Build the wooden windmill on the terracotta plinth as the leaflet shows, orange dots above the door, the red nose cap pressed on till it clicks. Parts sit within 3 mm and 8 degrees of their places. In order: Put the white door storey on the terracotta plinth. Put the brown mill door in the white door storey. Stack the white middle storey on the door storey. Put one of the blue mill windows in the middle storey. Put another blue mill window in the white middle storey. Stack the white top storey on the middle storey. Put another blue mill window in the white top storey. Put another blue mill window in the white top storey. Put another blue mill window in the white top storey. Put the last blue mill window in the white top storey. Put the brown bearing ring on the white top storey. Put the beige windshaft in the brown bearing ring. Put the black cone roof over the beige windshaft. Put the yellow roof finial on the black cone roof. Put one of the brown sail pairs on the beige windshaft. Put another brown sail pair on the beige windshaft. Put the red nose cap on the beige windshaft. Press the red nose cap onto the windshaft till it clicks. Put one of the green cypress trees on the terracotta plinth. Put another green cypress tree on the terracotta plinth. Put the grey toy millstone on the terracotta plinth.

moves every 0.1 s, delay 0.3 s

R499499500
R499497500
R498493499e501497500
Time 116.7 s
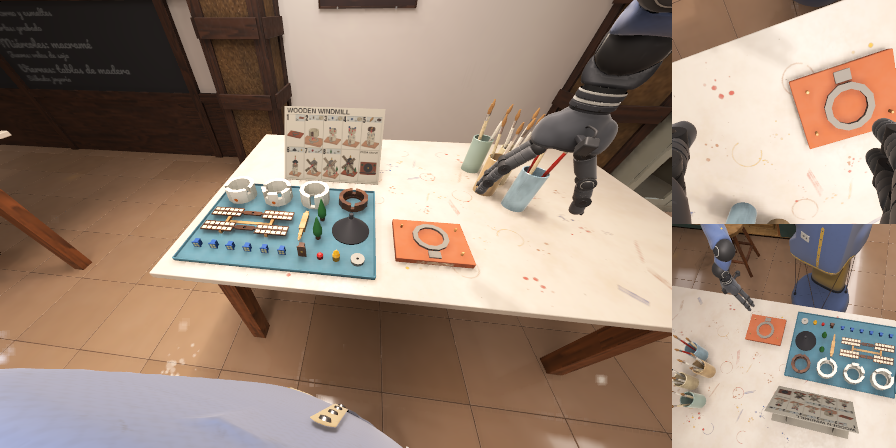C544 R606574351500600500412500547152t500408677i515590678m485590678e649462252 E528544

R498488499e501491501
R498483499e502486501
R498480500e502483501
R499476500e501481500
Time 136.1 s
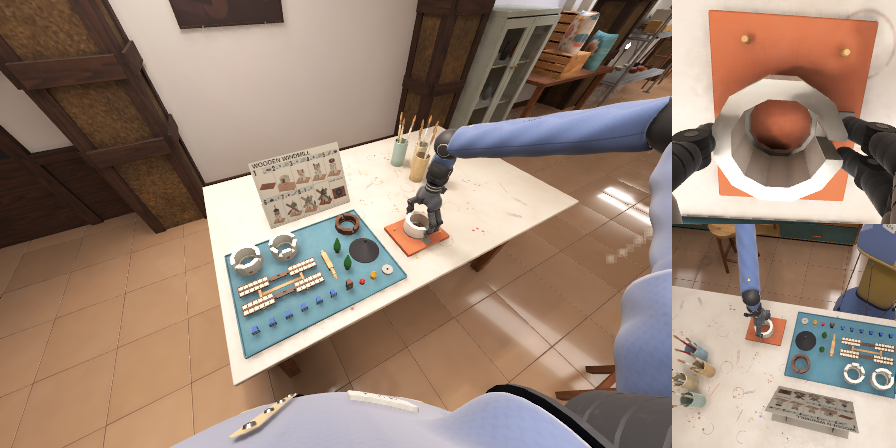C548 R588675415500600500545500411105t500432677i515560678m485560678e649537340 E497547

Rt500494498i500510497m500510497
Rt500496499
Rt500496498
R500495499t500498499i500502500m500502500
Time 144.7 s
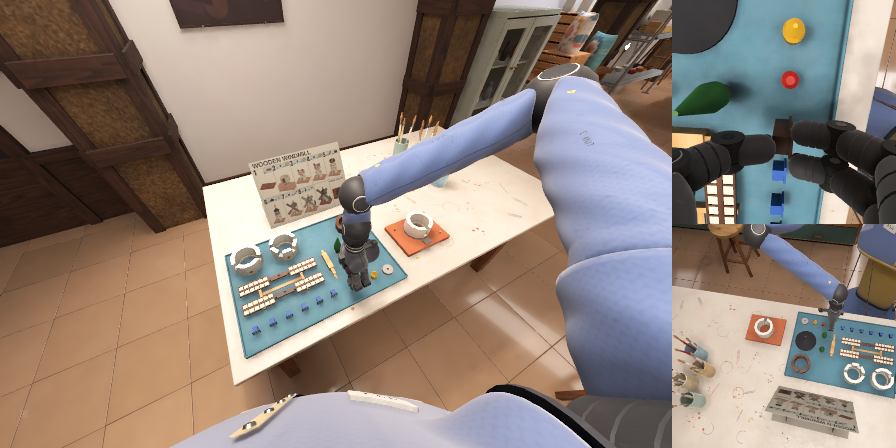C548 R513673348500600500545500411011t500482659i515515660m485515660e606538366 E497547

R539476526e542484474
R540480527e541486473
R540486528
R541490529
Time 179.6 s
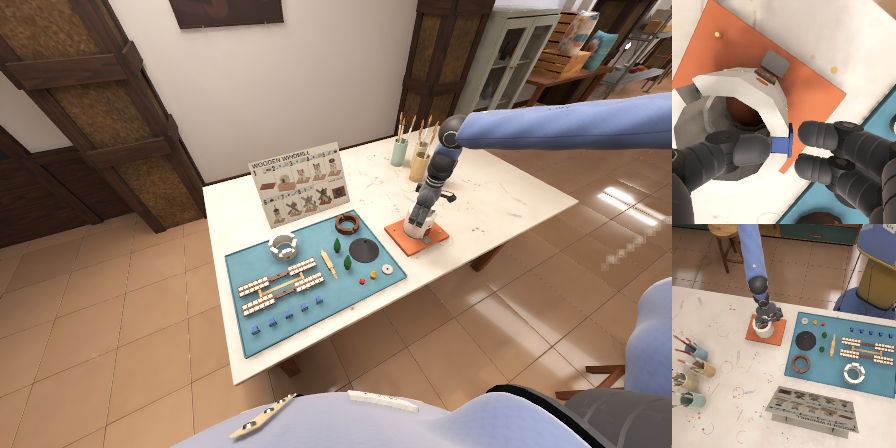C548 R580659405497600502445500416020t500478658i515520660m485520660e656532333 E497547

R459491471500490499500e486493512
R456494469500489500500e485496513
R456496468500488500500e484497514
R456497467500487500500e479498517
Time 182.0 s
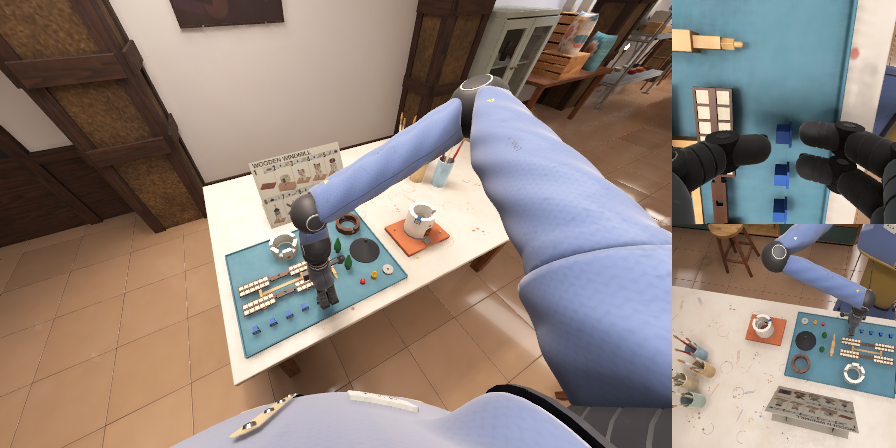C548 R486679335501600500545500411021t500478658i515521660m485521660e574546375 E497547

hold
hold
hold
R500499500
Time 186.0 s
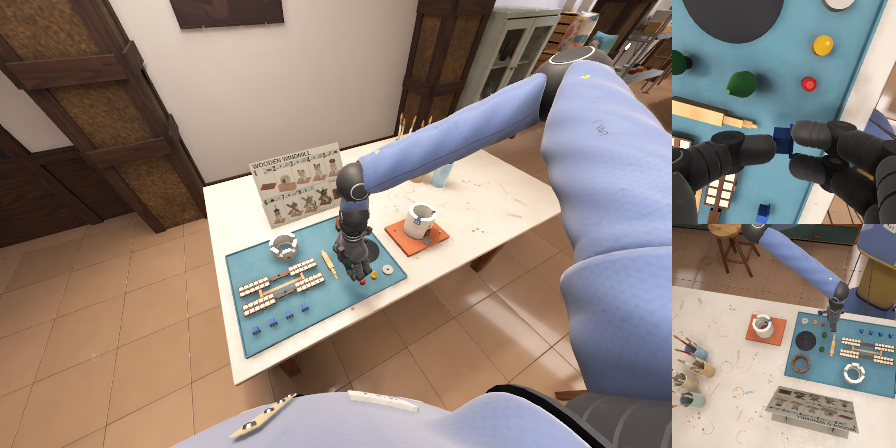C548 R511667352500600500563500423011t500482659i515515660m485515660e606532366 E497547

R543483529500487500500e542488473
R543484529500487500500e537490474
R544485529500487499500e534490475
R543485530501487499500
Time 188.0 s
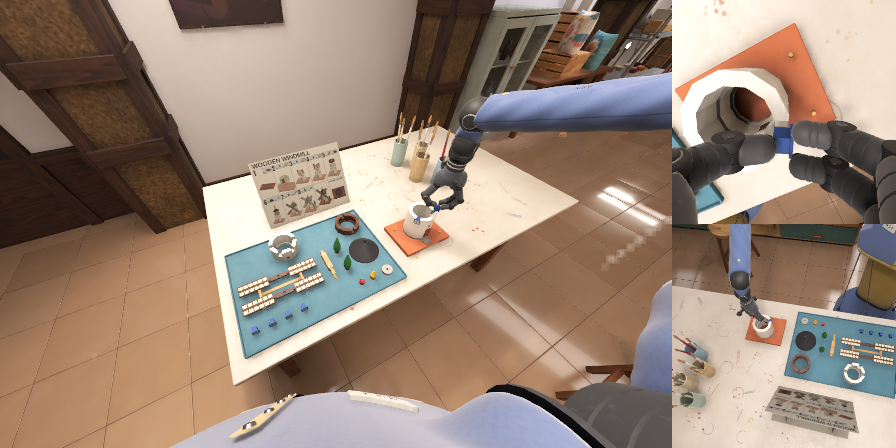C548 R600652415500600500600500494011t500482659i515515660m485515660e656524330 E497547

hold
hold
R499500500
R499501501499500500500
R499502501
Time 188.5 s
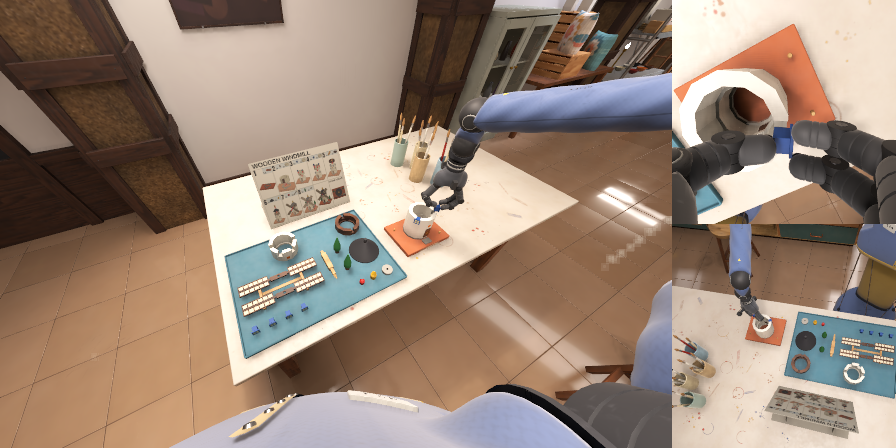C548 R600652415500600500600500494011t500482659i515515660m485515660e656524330 E497547

R499503500499500501500
R499503499
R499503499
R499503499
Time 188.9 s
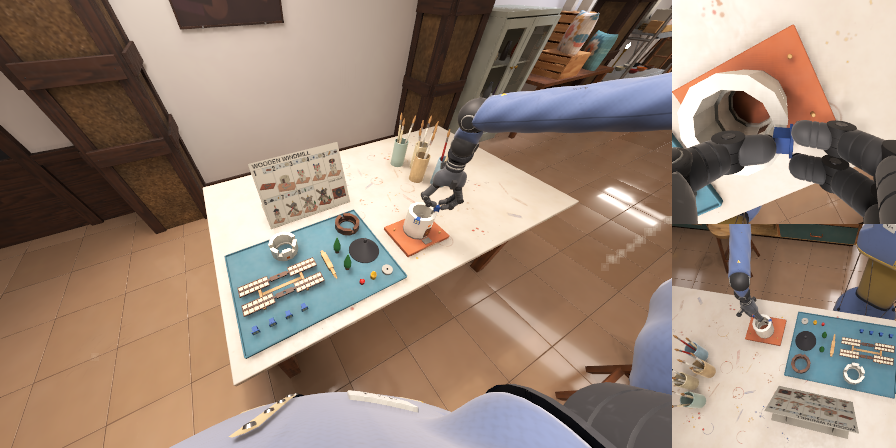C548 R600653416500600499600500494011t500482659i515515660m485515660e655524331 E497547

R499502499
R499502499
R498502499
R498502499
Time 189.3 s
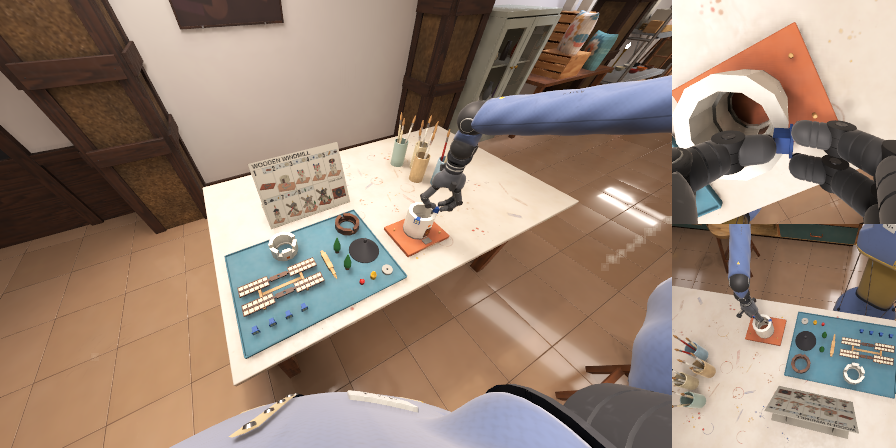C548 R600655416499600499600501494011t500482659i515515660m485515660e655526332 E497547

R499502499
R499502499
R499503499
R499503499
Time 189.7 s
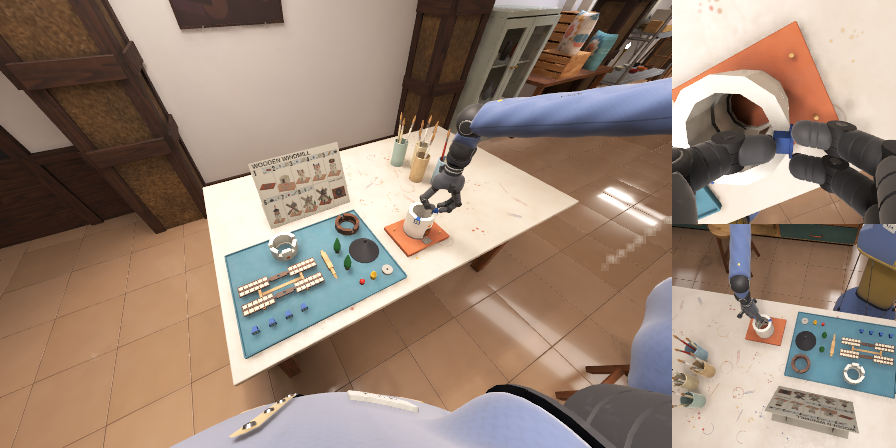C548 R600657416499600499600501494011t500482659i515515660m485515660e655526332 E497547

R499503499
R499503499
R499503499
R499498499
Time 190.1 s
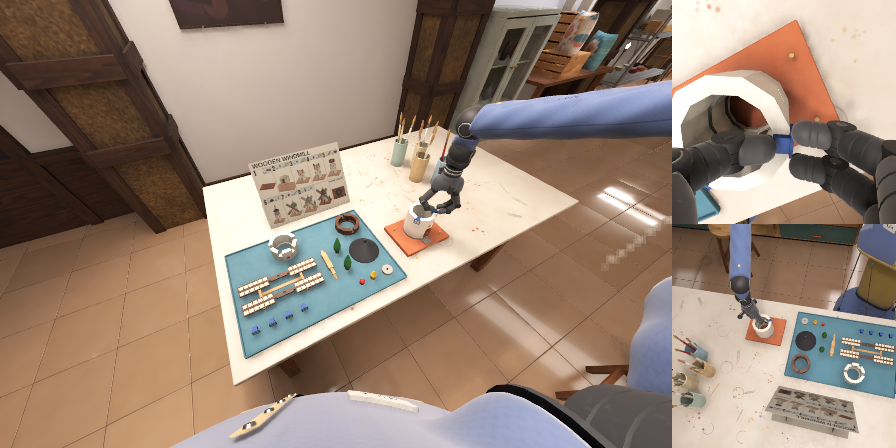C548 R600659416499600499600501494011t500482659i515515660m485515660e655527332 E497547

hold
hold
hold
hold
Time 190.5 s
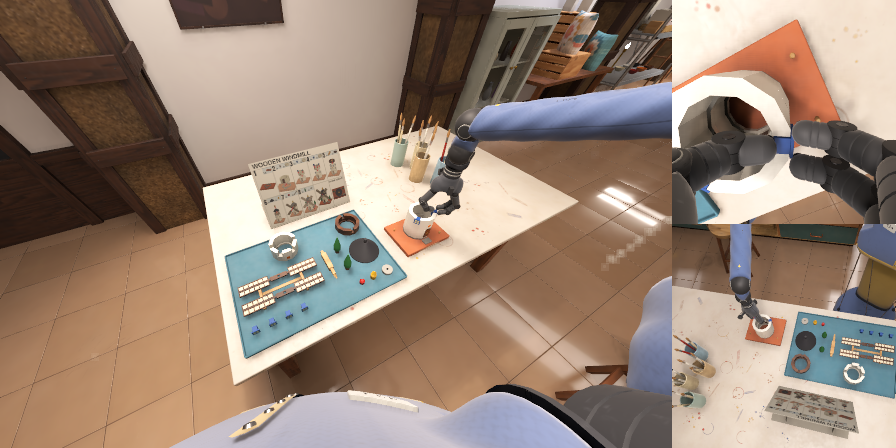C547 R600660416499600499600501494011t500482658i515516660m485516660e655528333 E497547

hold
Rt500504498i500497499m500495498
Rt500501500i500499500m500499500
Rt500499500i500501500m500501500
Rt500497500i500503500m500503500
Rt500496500i500504500m500504500
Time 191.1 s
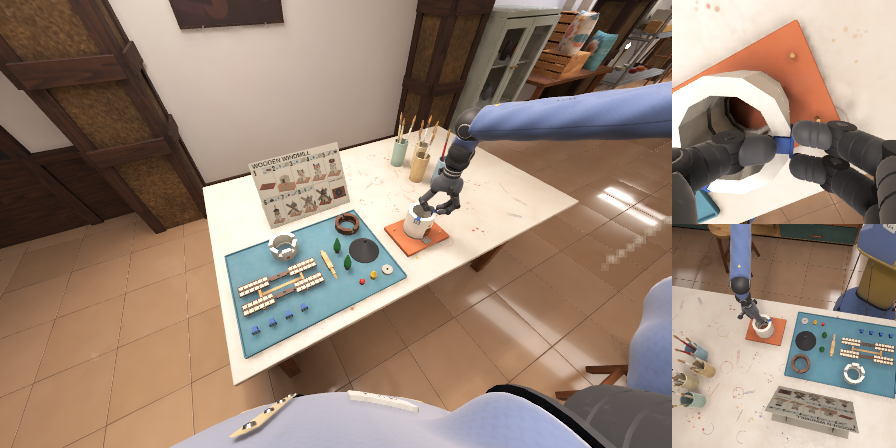C548 R600660416499600499600501494011t500482658i515516660m485516660e655528332 E497547

hold
hold
Ri500501500m500501500
hold
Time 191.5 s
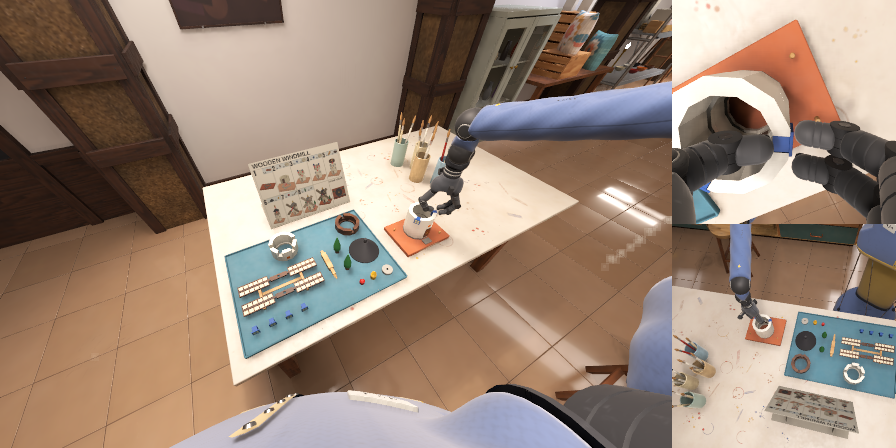C548 R600660416499600499600501494017t500479658i515518660m485518660e655528332 E497547

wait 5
R499498498
hold
hold
R499496499
R499489499
R497482499t500497500i500504500m500504500
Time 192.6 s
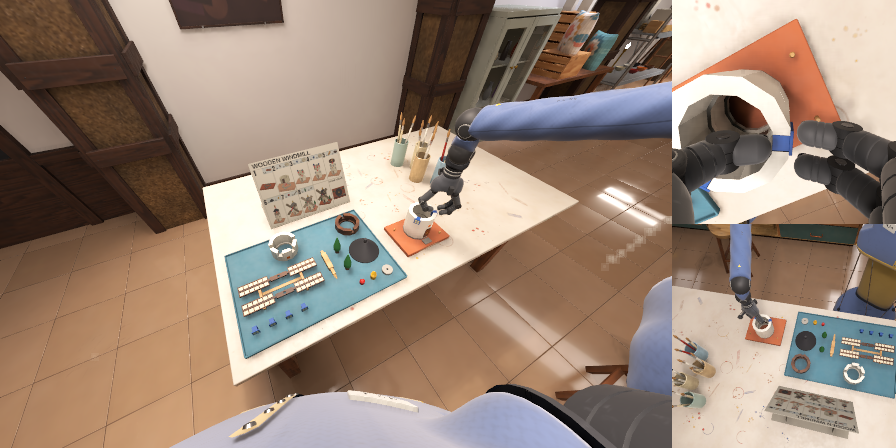C548 R600660416499600499600501494019t500478658i515520660m485520660e655528332 E497547

R491480498500501500500t500488501i500513500m500513500
R483482496499503499500t500484505i500520509m500520509
R473485494499504499500t500481514i500521516m500521516
R464489494500505500500t500474517i500526516m500526516
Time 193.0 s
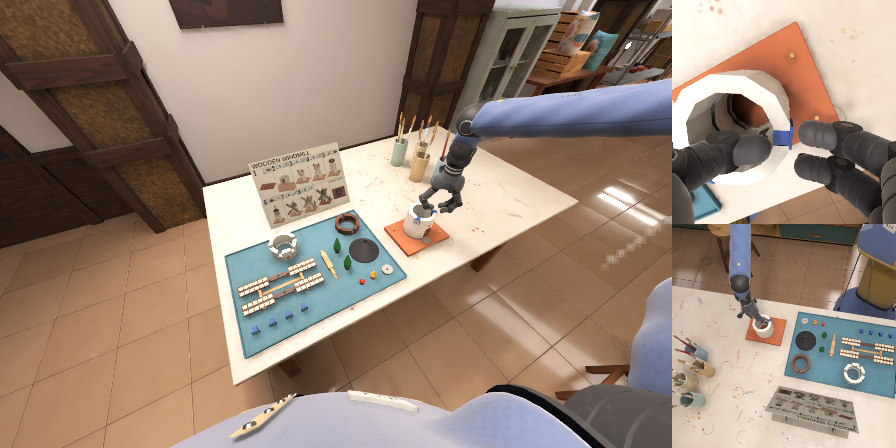C548 R600656416499600499600501494020t500478658i515520660m485520660e655526331 E497547

R461492493500506500500t500472512i500527509m500527509e486498513
R459495492500506500500t500472505i500526503m500526503e483498515
R458497492500507500500e482500516
R459499492500507500500t500490500
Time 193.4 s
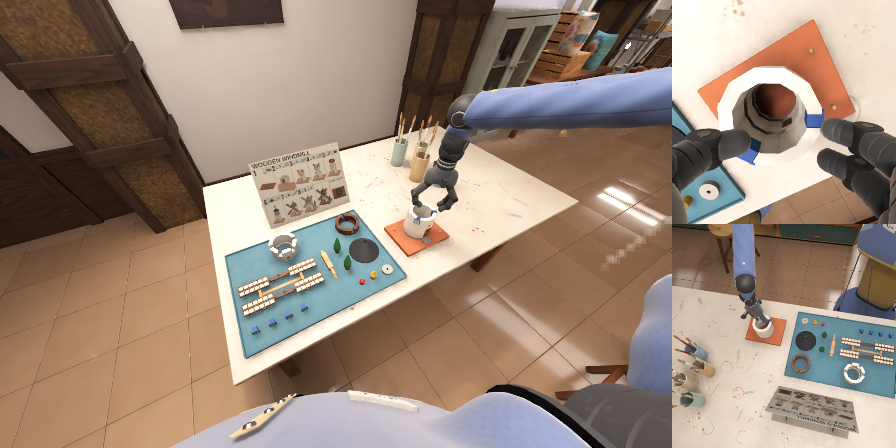C548 R589650414499600499599500488067t500456671i515545675m485545675e652524334 E497547

R459499492500507500500i500503500m500503500
R458501492500508500500
R458501492500508500500
R458502491500508500500
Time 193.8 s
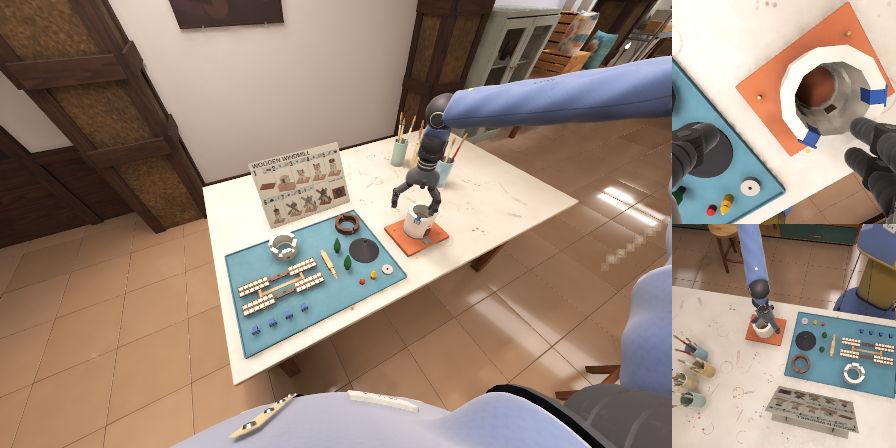C548 R572649411500600499598500478119t500428676i515570678m485570678e645523341 E497547

R458502492500508501500e478504516
R459503492500509501500
R459502492500509500500
R459502492500509500500
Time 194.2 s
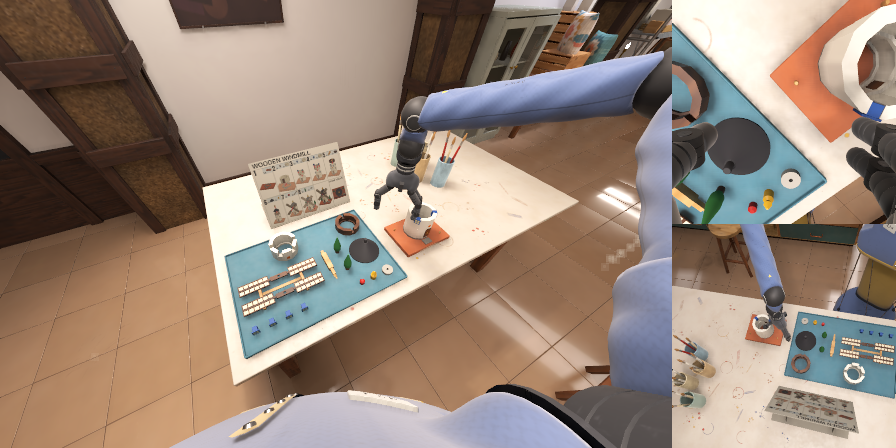C548 R556650408500600499595499468121t500428676i515571678m485571678e635524348 E497547

R459503492501509500500
R459504492501509500500e472506516
R459504492500509500500
R459504492500509500500
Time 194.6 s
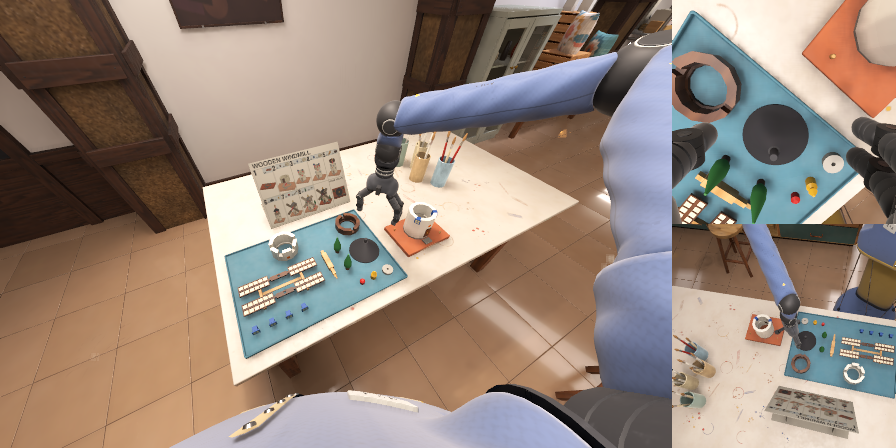C548 R536652404500600499589499454121t500428676i515571678m485571678e625526356 E497547

R459505492500508500500
R459504492501508500500
R459504492501509500500
R459505492500509501500e468510512
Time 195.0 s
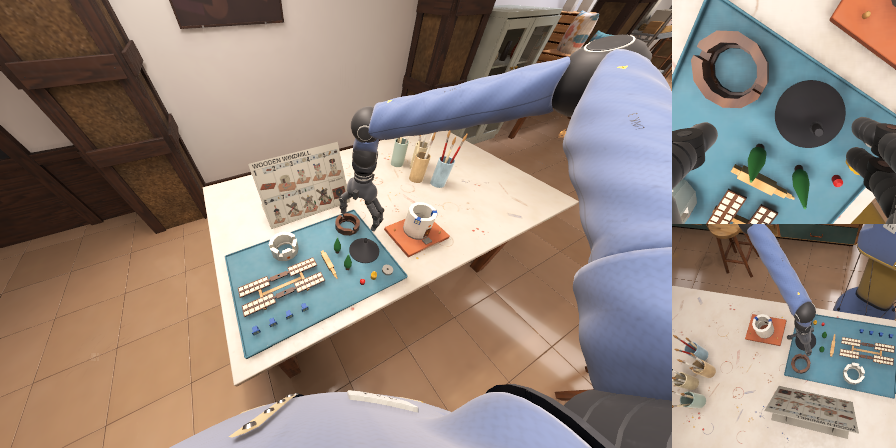C548 R519654401500600499581499442121t500428676i515571678m485571678e612528363 E497547

R459505492500509501500e467509511
R459504492500508500500
R459505492501508500500e465505509
R459505492501508500500e461493507
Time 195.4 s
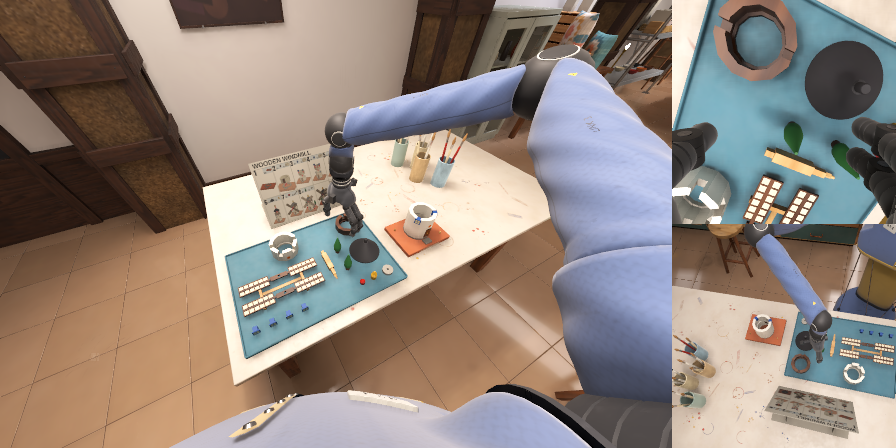C548 R501657398500600499573499431121t500428676i515571678m485571678e598532368 E497547

R459505492500508500500e461494506
R459505492500508500500
R460505492501507500500
R460506492501507500500
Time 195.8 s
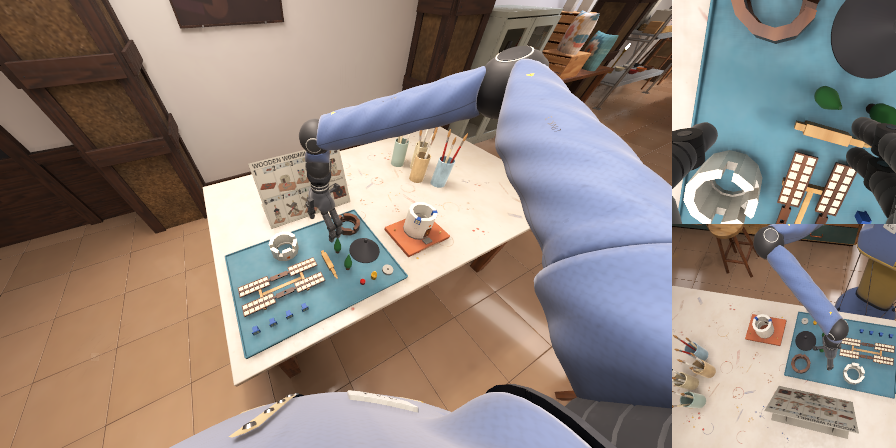C548 R484660395500600499563499423121t500428676i515571678m485571678e581532372 E497547

R460507492500507500500
R460508492500506500500
R462509492501505501500
R466511493501505501500
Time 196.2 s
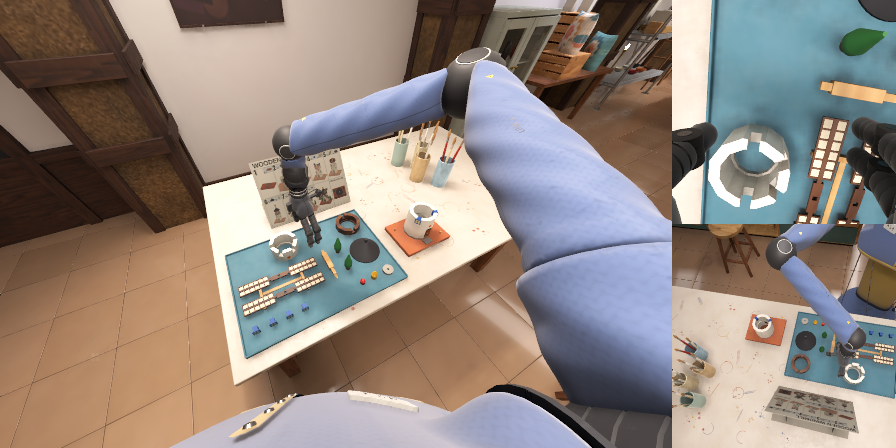C548 R466662392501600499554499416121t500428676i515571678m485571678e565535375 E497547

R475511495501504500500
R483510496
R492506498
hold
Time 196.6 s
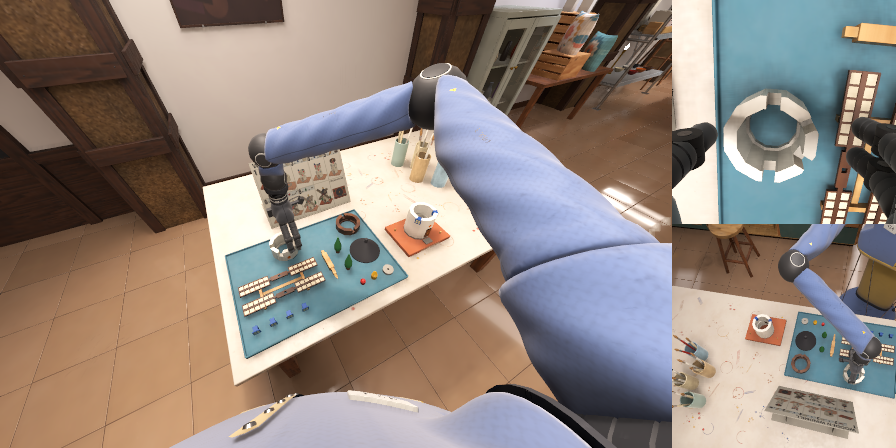C548 R450667389500600499546499411121t500428676i515571678m485571678e551541375 E497547

hold
hold
R498509499e499506501
R498520500500500501500e496513500
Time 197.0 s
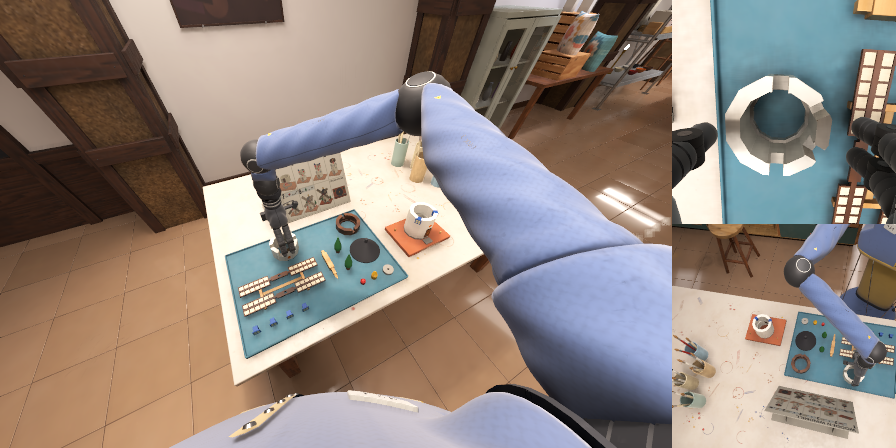C548 R446670388501600500545499411121t500428676i515571678m485571678e546543375 E497547

R498522500
R500518499
R500508499
hold
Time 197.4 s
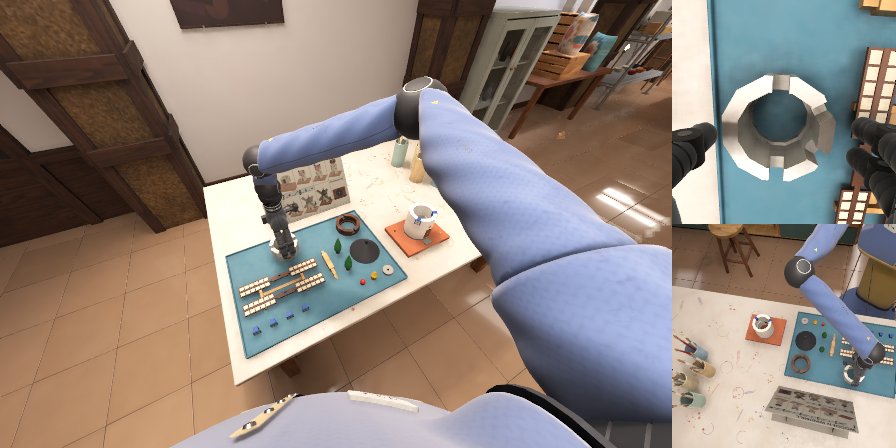C548 R446675389500600500545500411121t500428676i515571678m485571678e545546376 E497547

hold
Rt500507500i500495500m500495500
Rt500508500
Rt500506500i500495500m500495500
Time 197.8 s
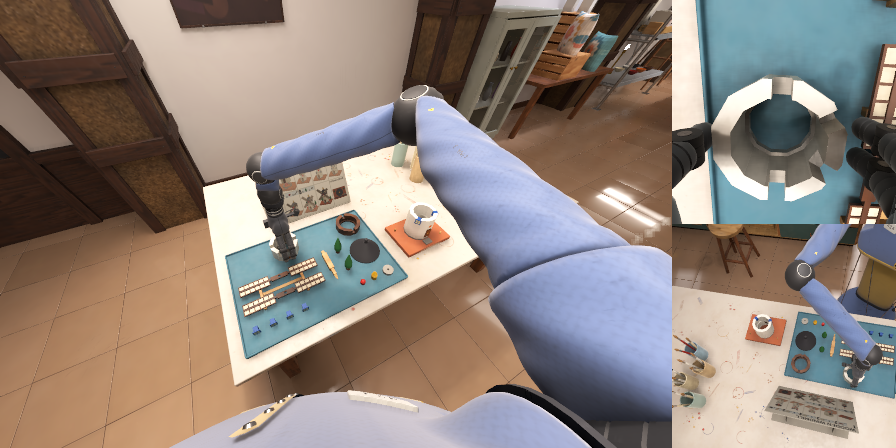C548 R446680389499600500545500411121t500428676i515571678m485571678e545549375 E497547

Rt500498500i500494500m500494500
Rt500496500i500494500m500494500
Ri500494500m500494500
Ri500494500m500494500
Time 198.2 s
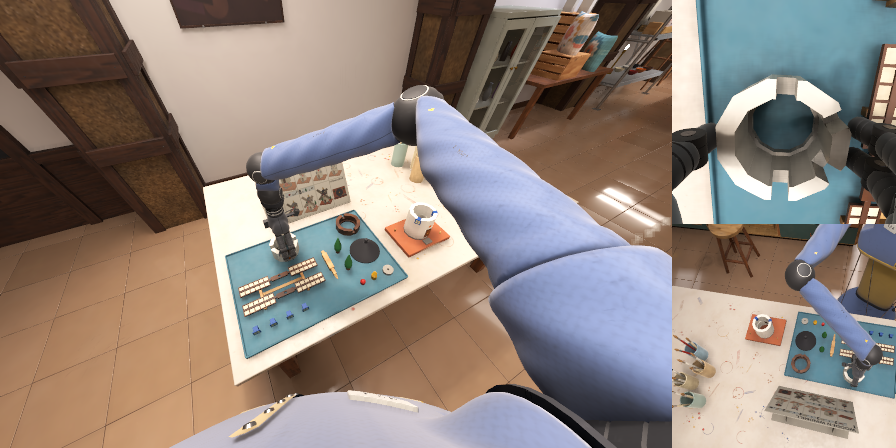C548 R446680389499600500545500411112t500433676i515567678m485567678e545549375 E497547

Ri500494500m500494500
Rt500503500i500499500m500499500
Rt500512501i500495501m500495501
Rt500521501i500489501m500489501
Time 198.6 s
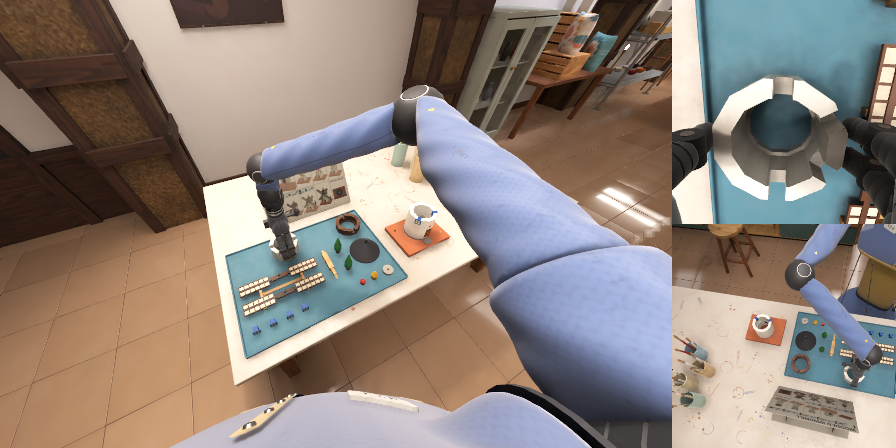C548 R446680389499600500545500411109t500430676i515561678m485561678e545549376 E497547

Rt500525500i500483500m500483500
hold
Rt500524500i500481499m500481499
hold
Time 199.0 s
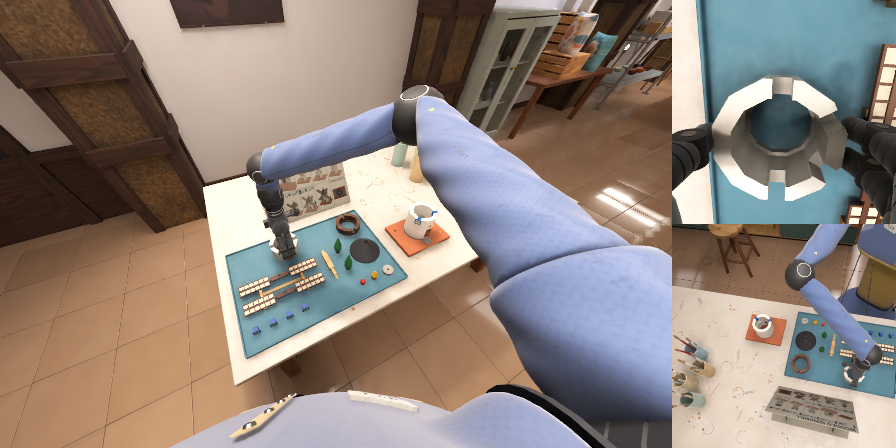C548 R446680389499600500545500411105t500432677i515560678m485560678e545549375 E497547

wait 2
R500486499
R502473500
R512464502
R523463503
R534463505
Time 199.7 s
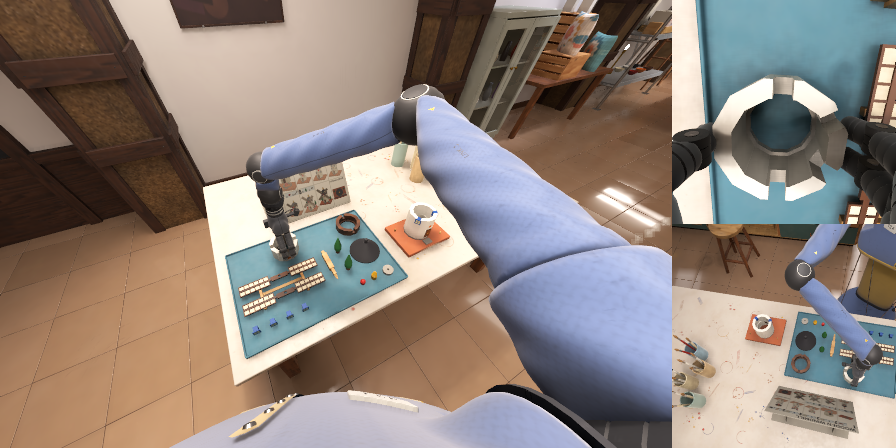C548 R446678388499600500545500411104t500433677i515559678m485559678e546548375 E497547

R540466507
R542469508e539475496
R543471507e534461492
R544472507e535462490
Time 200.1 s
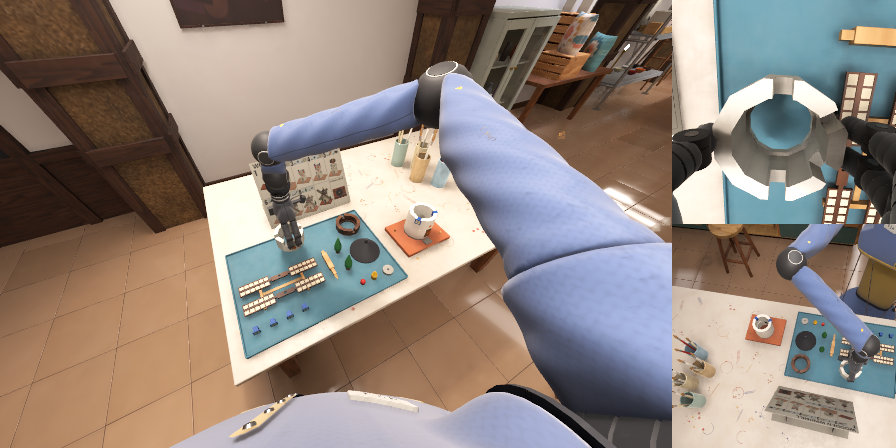C548 R453665390499600500545501411104t500433677i515559678m485559678e557538375 E497547

R546474507e539476490
R548477508e543483489
R549481509
R550484509
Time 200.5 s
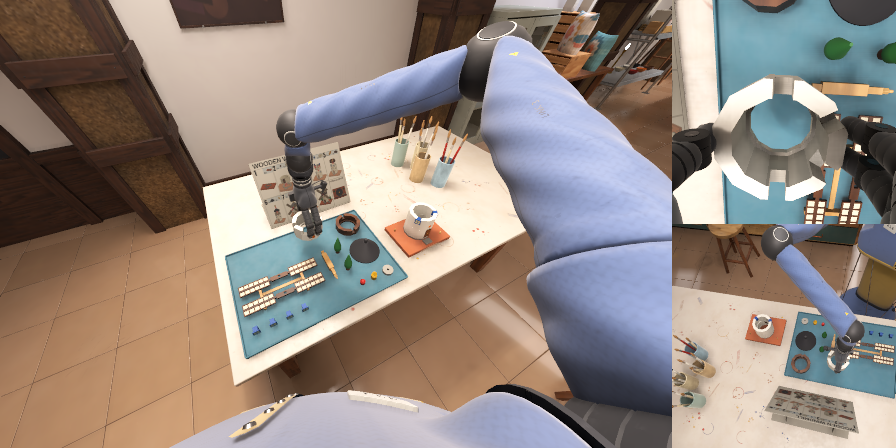C548 R475651394499600500545501411104t500433677i515559678m485559678e574523372 E497547

R550486508
R550488508e540493485
R550490508e539494484
R551492508e540497483
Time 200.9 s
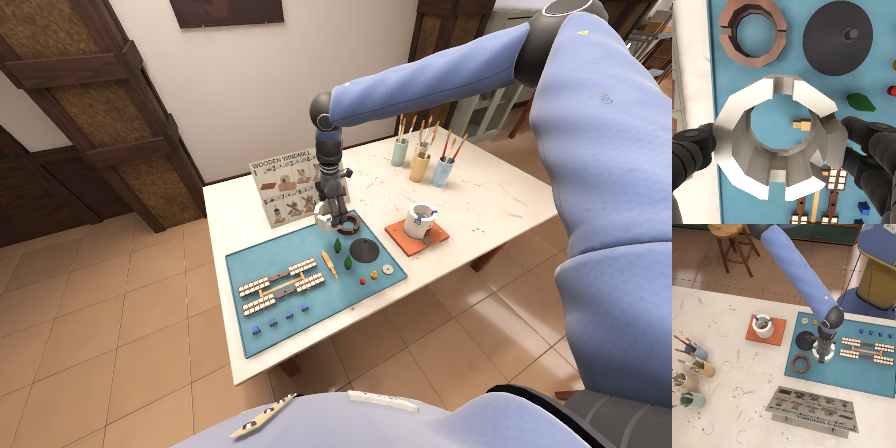C548 R496642398499600500545501411104t500433677i515559678m485559678e594517366 E497547

R552494508e538499483
R551495509e537500482
R551497508e534501482
R552498508e533501481
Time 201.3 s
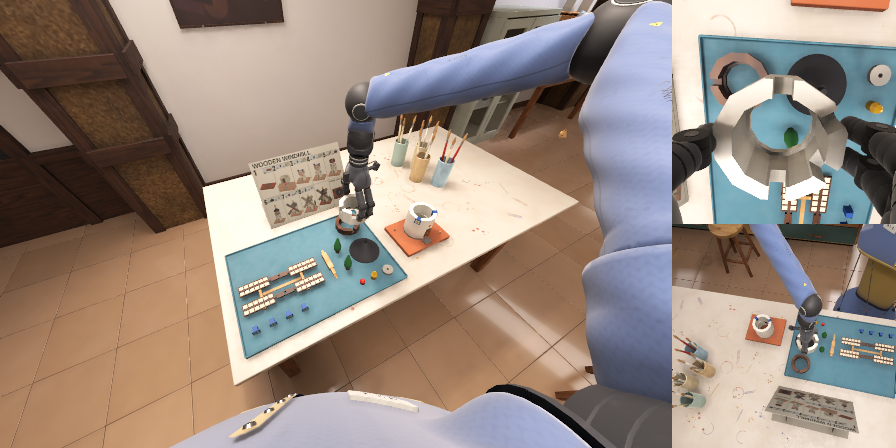C548 R519639402499600500545500411104t500433677i515559678m485559678e612514359 E497547

R551497509
R551498508
R551499508
R552500508e526504482
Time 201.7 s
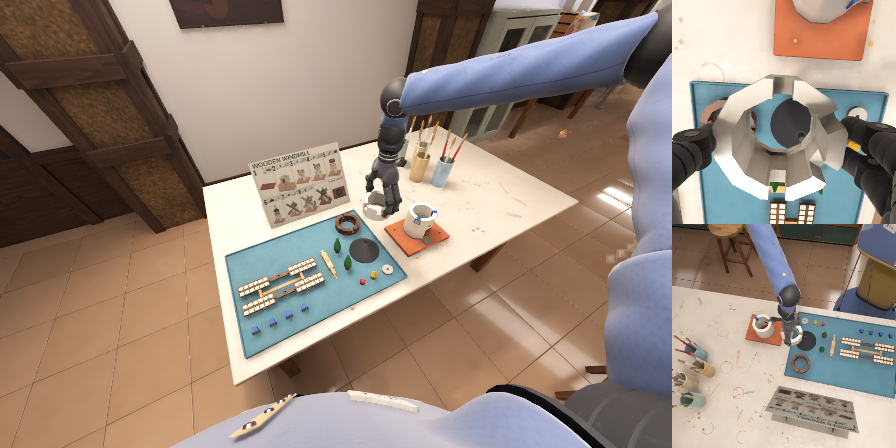C548 R541638406499600500545500411104t500433677i515559678m485559678e628513350 E497547

R551501508e524503482
R549502508e525512483
R547505507
R537507506
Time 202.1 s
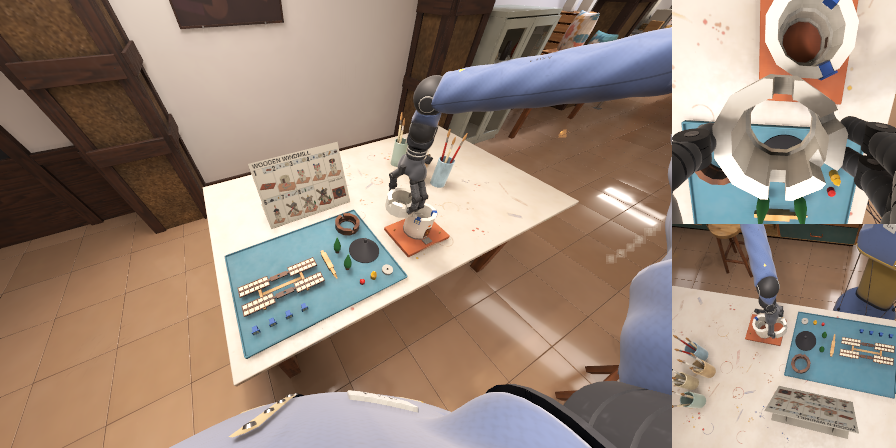C548 R564638411499600500545500411104t500433677i515559678m485559678e641515341 E497547

R525509503
R511505501
hold
hold
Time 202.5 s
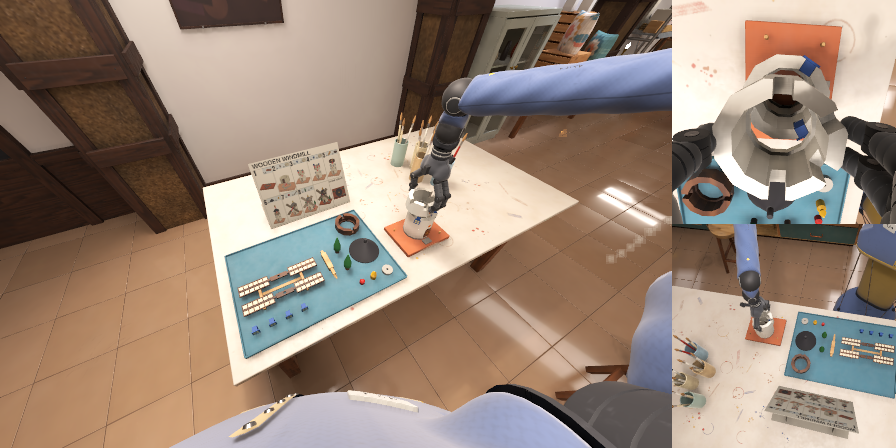C548 R583640414499600500545500411104t500433677i515559678m485559678e651519334 E497547

hold
hold
R500500499
R500502499
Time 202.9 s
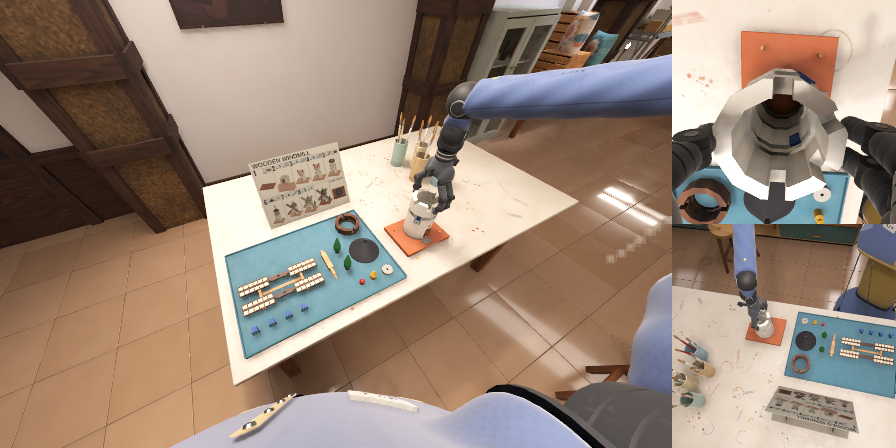C548 R587643415500600500545500411104t500433677i515559678m485559678e652520333 E497547

R500502499
R499501499
R499501499
R500502500
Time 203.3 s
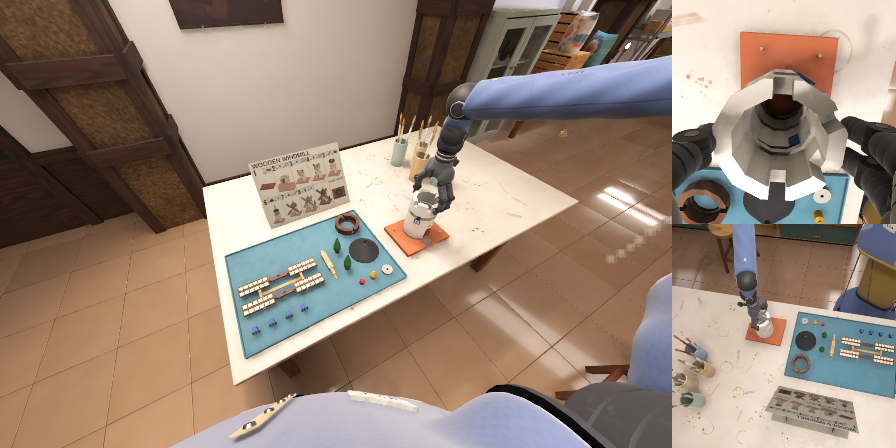C548 R588644415500600500545500411104t500433677i515559678m485559678e652521334 E497547

R500502500
R499503499
R499503498
R499502498
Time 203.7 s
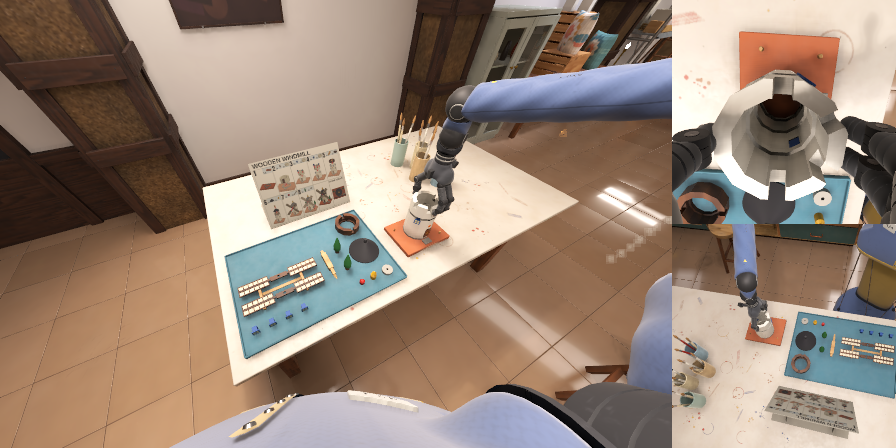C548 R588645415500600500545500411104t500433677i515559678m485559678e652521334 E497547

R499500499
R499499499
hold
hold
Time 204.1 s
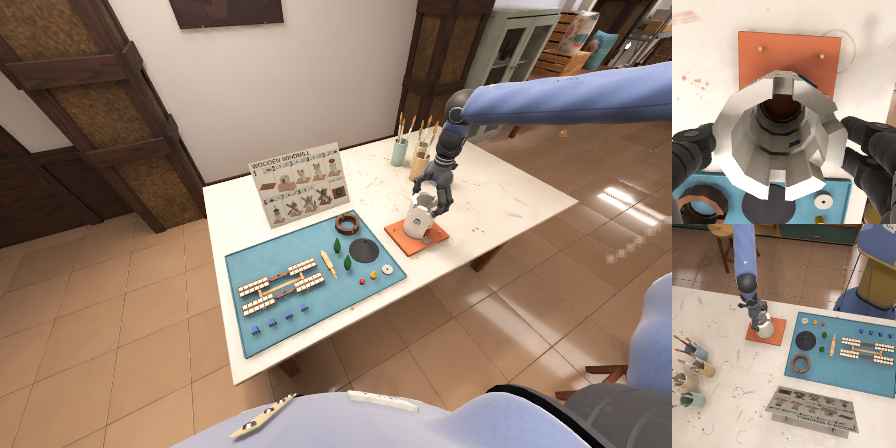C548 R588647415500600500545500411104t500433677i515559678m485559678e652523334 E497547

R499499499t500512501i500491500m500491500
Rt500501500i500500501m500500501
Rt500498500i500501500m500502500
Rt500497500i500503500m500503500
Rt500497500i500503500m500503500
Rt500494500i500509500m500508500
Rt500496500i500509500m500509500
Rt500498500
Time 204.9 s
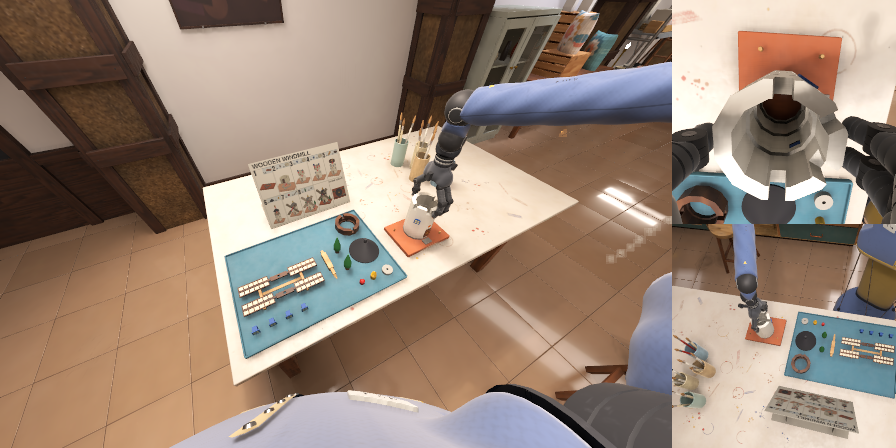C548 R588648415500600500545500411110t500430676i515562678m485562678e652523334 E497547

hold
Rt500501500
hold
hold
